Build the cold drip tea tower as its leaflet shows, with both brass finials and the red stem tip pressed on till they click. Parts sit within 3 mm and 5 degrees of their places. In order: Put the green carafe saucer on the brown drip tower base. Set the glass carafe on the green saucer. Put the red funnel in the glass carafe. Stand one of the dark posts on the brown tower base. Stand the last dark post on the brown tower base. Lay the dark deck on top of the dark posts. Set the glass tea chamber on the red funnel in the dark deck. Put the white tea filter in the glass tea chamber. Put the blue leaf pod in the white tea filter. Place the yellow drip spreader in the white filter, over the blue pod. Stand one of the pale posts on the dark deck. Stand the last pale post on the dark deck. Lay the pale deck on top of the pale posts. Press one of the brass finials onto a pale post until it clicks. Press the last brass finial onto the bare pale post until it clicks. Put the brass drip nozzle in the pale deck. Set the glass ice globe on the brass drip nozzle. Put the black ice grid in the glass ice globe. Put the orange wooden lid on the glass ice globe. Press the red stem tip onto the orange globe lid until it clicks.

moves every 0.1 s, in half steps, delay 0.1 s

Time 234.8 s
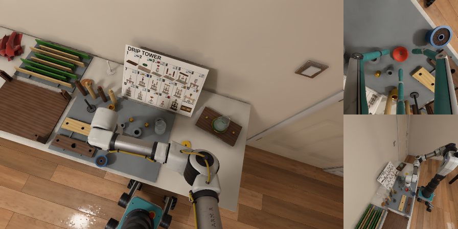C567 R459734307500600500400500507075t500456699i538522699m462522699e541653266

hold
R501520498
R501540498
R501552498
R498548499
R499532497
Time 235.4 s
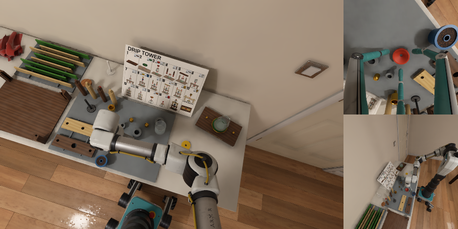C567 R460740307500600500400500507075t500456699i538522699m462522699e540655265

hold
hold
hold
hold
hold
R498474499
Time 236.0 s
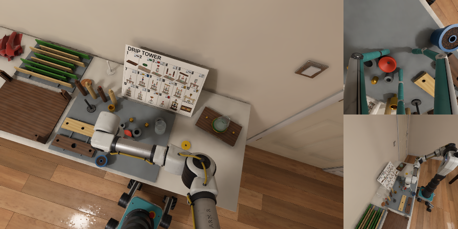C567 R460743307500600500400500507075t500456699i538522699m462522699e540657264

R500452500500502500500
R504442506500514500500e514476514
R508448512500528500500
R513464518500540500500
R514478520500546500500
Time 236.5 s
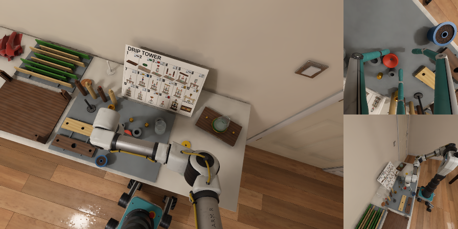C567 R461735308500600500401500515075t500456699i538522699m462522699e541654265

R516488521500548500500
R518494521500550500500
R518496521500550500500
R518498521500550500500
R518498521500550500500
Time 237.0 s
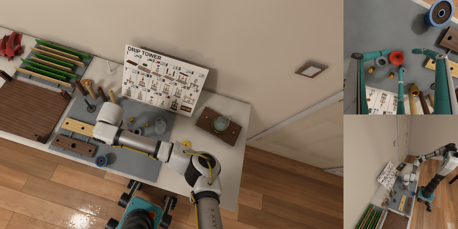C567 R464733313500600500411500546075t500456699i538522699m462522699e542655265

R516504519500548500500
R513526516500538500500
R507548509500526500500
R504556506501514498500
R500548500
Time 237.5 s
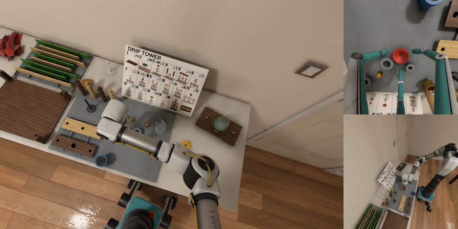C567 R467737316499600499427500568075t500456699i538522699m462522699e542658263

R498532499
hold
hold
hold
hold
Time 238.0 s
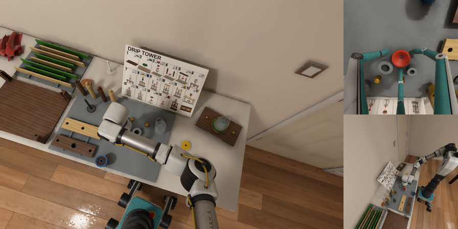C567 R467743316500600500428500569075t500456699i538522699m462522699e540661262

Rt500502500i498499500m502499500
Rt500508500i493496500m507496500
Rt500511500i490494500m510494500
Rt500511500i490494500m510494500
Rt500505500i496498500m505497500
Rt500503500i495497499m505497499
